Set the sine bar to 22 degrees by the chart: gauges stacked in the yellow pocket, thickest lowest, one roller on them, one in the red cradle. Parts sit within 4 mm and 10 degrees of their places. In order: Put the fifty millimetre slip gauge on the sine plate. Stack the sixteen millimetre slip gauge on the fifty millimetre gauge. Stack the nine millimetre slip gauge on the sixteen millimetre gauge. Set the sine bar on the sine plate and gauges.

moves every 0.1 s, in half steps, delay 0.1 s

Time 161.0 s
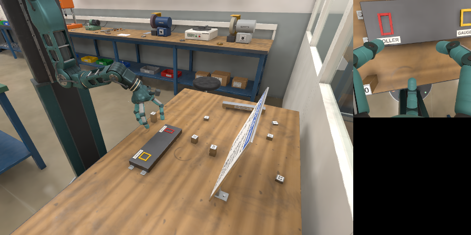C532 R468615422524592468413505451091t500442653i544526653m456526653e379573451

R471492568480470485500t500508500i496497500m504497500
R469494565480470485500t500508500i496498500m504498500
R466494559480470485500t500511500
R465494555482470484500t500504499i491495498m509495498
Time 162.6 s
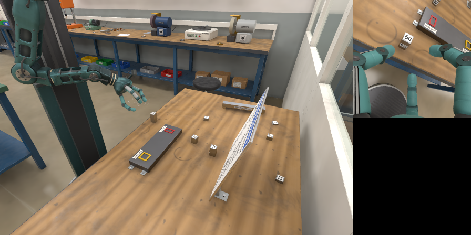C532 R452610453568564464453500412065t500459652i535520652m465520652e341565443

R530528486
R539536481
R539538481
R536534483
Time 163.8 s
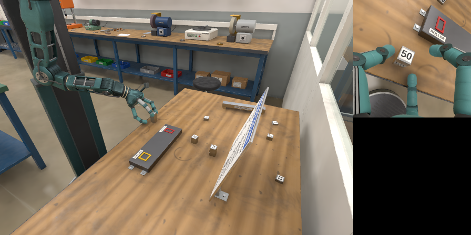C532 R466624446567565463452500412065t500459652i535520652m465520652e355570452

Rt500502500i498499500m502499500
Rt500505500i496498500m504498500
hold
Rt500505500i496498500m504498500
Rt500505500i496498500m504498500
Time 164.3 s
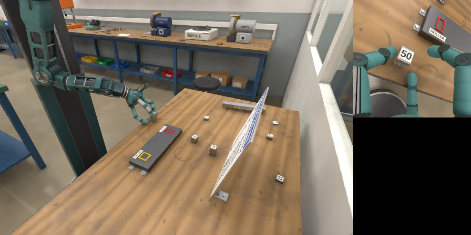C532 R466624446567565463452500412058t500463652i532519652m468519652e355570452

Rm504498500
Rt500499500i496498500m504498500
Rt500499500i497498500m504498500
Ri497498500m504498500
Ri497498500m504498500
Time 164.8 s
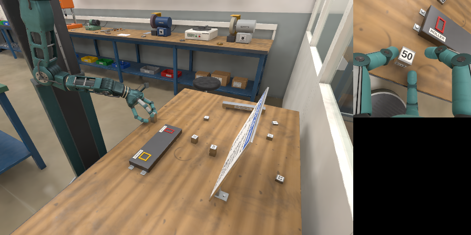C532 R466624446567565464452500412047t500465652i527515652m474515652e355570452

Ri497498500m504498500
Ri497498500m504498500
Ri497498500m504498500
Ri497498500m504498500
Ri497498500m504498500
Ri497498500m504498500
Ri497498500m504498500
Ri497498500m504498500
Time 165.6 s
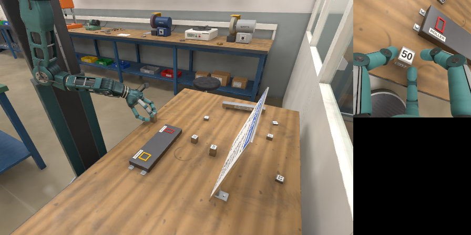C532 R466624446567565463452500412037t500465652i521512652m482511652e355570452

Ri497498500m504498500
Ri497498500m504498500
Ri497498500m504498500
Ri497498500m504498500
Ri497498500m504498500
Ri497498500m504497500
Ri496498500m504497500
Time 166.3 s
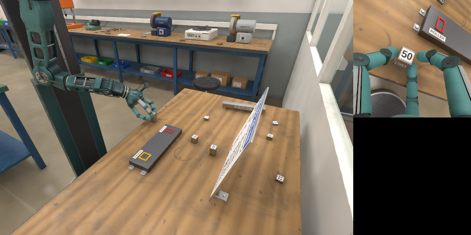C532 R466624446567565464452500412027t500465652i515509652m489507653e355570452

Rm505497500
Ri496498500m505497500
Ri496498500
Ri496498500m502499499
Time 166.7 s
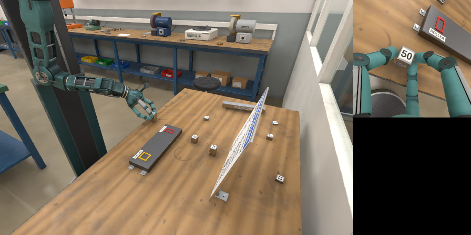C532 R466624446567565463452500412020t500465652i511506652m493504653e355570452

Ri496498500
Ri496498500
Ri496497500
Rt500503499i497498498m505497497
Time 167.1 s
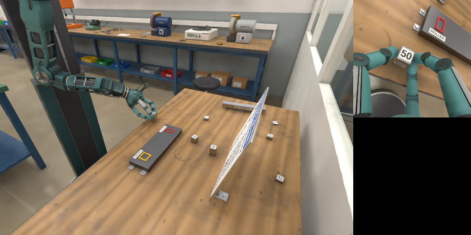C532 R466624446567565463452500412018t500465652i508505653m493504653e355570452

Rt500509497i491495493m511493493
Rt500514496i485491489m517490489
Rt500514496i483490488m519489487
hold
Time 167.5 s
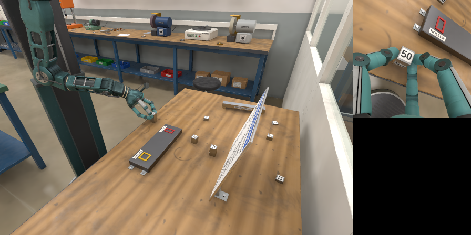C532 R466624446567565464452500412015t500467652i506504652m494503652e355570452

Rt500513496
hold
hold
R500486500
R500470500
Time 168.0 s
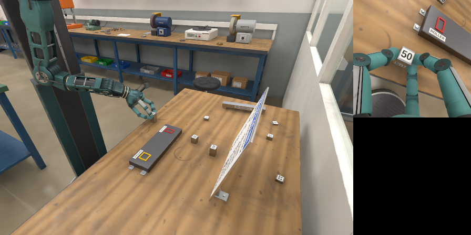C532 R466624446567565464452500412014t500468652i506504651m495503652e355570452

R501452492
R499444480
R499450452
R501466423
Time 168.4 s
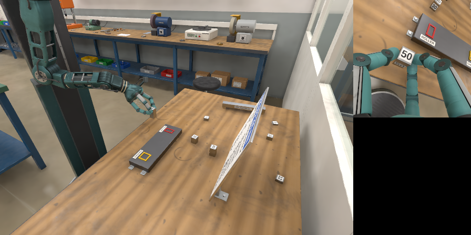C532 R466614443567565464452500412014t500468652i506504651m495503652e353570454

R503482401500500500500
R503492391
R502498387
R500500388500500500500
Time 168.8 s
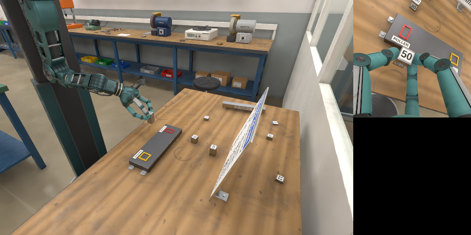C532 R466611423567565464452501412014t500468652i506504651m495503652e360571461

R500498388
R500498388498500501500
R500498385498500501500
R500498388
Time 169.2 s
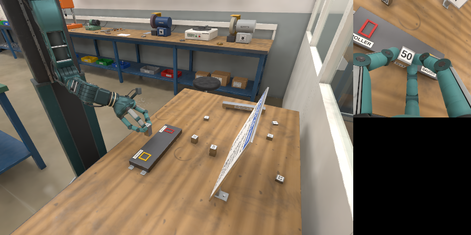C532 R466611400567565465453500412014t500468652i506504651m495503652e374573456

R499498399500500500500
R500498416
R500498440
R500498463
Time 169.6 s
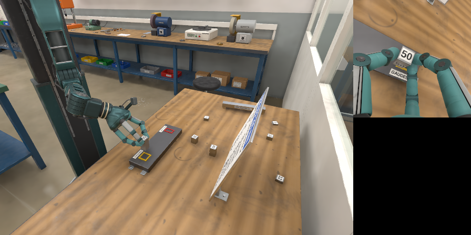C532 R465611380568565465454500411014t500468652i506504651m495503652e383573442

R500498484
hold
hold
R498500501500500497500
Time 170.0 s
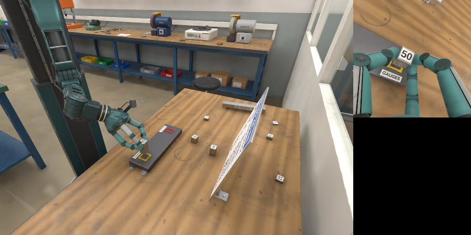C532 R465611377567565465453500411014t500468652i506504651m495503652e385572439

R497504500502500493500
R496508498504500489500
R495512497504500483500
R493514498505500481500
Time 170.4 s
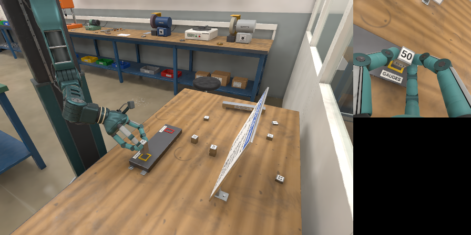C532 R465612376571562466454504411014t500468652i506504651m495503652e385572439

R493514498506500479500
R494512499504498483500
R496508498504498489500
R498510501502500493500
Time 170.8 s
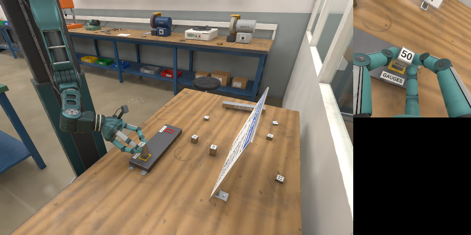C532 R464614376579553468455513411014t500468652i506504651m495503652e384572438

R500512500
R498512501
R497506500
R494502499
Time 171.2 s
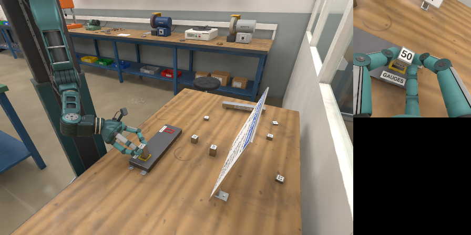C532 R464617376580551468456514412014t500468652i506504651m495503652e384572437

R493502498
R493500498501500502500
R494500499500500503500
R501498502496500511500
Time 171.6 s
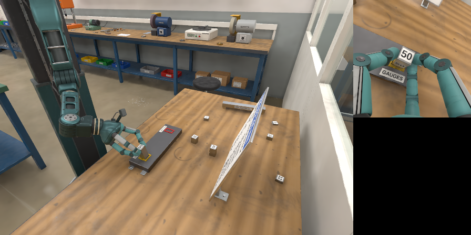C532 R463617376579552468455514412014t500468652i506504651m495503652e384572437

R508500504494500521500
R512498505491500526500
R511498504491500526500
R508498504496500517500
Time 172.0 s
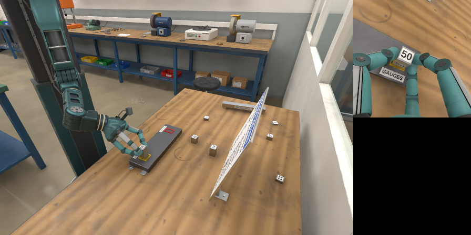C532 R464618376571561466454503411014t500468652i506504651m495503652e384572438

R506500501
hold
hold
R498500501
hold
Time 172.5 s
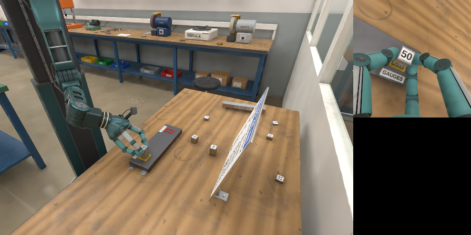C532 R465618377568565465454500411014t500468652i506504651m495503652e385572438

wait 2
Rt500507498i492495495m509495494
Rt500501500i499500500m501500500
Rt500499500i501500500m499500500
Rt500499500i501501500m499501500
Rt500498499i502501499m498501499
Rt500498499i502501499m498501499
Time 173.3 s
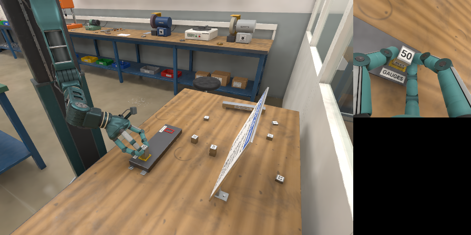C532 R465618377568564465454501411018t500465652i508505652m493504653e385572438

Rt500491500i511506500m488507500
Rt500486501i521512501m479512500
Rt500484501i525514501m473515500
Rt500490500
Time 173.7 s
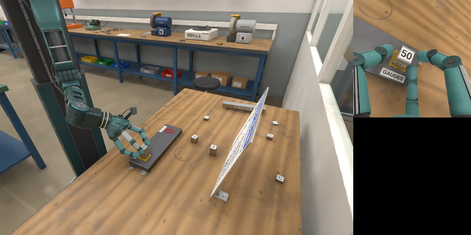C532 R465618377568565465454501411045t500454652i521512652m480512652e385572438

Rt500497500i511506500
Rt500502500
Rt500504500
Rt500504500
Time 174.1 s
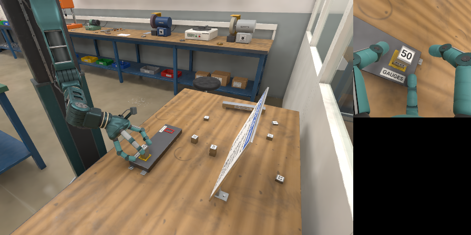C532 R465618377568565465454501411072t500449653i535520652m464521652e385572438

Rt500504500
Rt500504500
Rt500505500
Rt500505500
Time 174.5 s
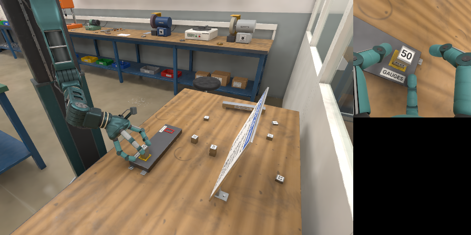C532 R465618377568564465454501411069t500455653i535520652m464521652e385572438

hold
hold
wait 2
R490490506
R477476514
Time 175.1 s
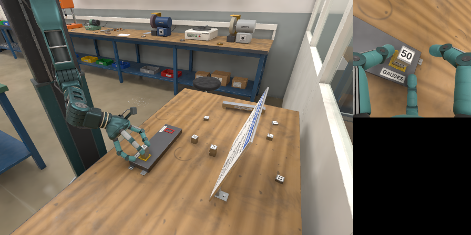C532 R465618377568564465454501411066t500458653i535520652m464521652e385572438

R460458531498498501500
R457446549496496501500t500503500i498499500m502499501
R489458571493492501500t500509500i493496500m507496501
R535482588490490503500t500505500i497498500m504498500
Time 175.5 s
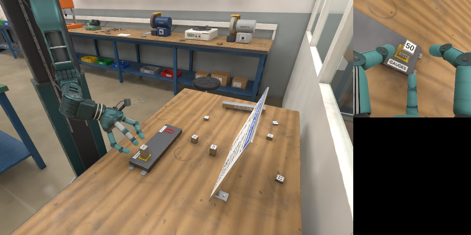C532 R458609384568564465455498410065t500460653i535520652m464521652e379573448

R567502593488486505500t500505499i493496499m506496499
R578508591485486504500t500502500i498499500m502499500
R580512587487484503500t500505500i496498500m504498500
R579512588487484503500i497498500m504498500
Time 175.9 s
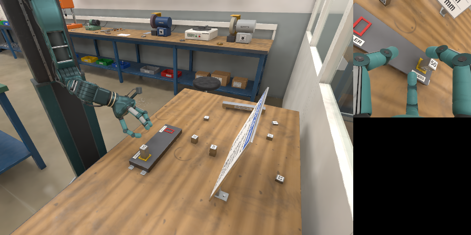C532 R469608400569564465463490408052t500466652i529517652m470517652e378573452

R577510589487484503500t500504499i494496498m506496498
R578510591488486505500t500501500i499499500m501499500
R580510590488486505500t500504499i496498499m504498499
R582512588488484505500t500508498i492495498m508495498
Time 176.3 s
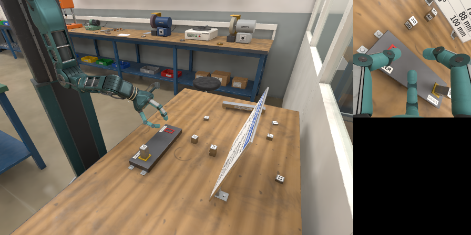C532 R485611418570563466473480406042t500470652i525514651m475515651e381573450

R579512588487484503500t500499501i501501501m500500501
R579512588487484503500t500497501
R577510589488484505500m495503502
R576510588488486505500
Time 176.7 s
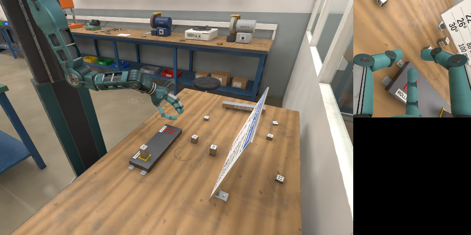C532 R504613438572562468484469406040t500471652i525514652m476514652e397571450

R571510582488486505500
R562508571490488503500
R545504551493490504500
R528504531
